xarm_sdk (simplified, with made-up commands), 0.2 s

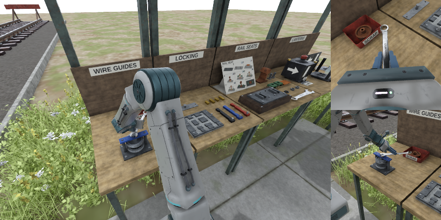R 642 -59 929, 58 -51 -63, -67 -74 -2, 19. Base. Camera 1 109 1504, 70 -38 -60, -48 -88 0
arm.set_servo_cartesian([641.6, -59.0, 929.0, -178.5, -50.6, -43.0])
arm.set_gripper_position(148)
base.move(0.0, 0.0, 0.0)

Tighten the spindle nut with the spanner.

arm.set_servo_cartesian([628.1, -72.4, 929.8, -178.5, -50.6, -52.4])
arm.set_gripper_position(0)
base.move(0.1, 0.0, 0.0)
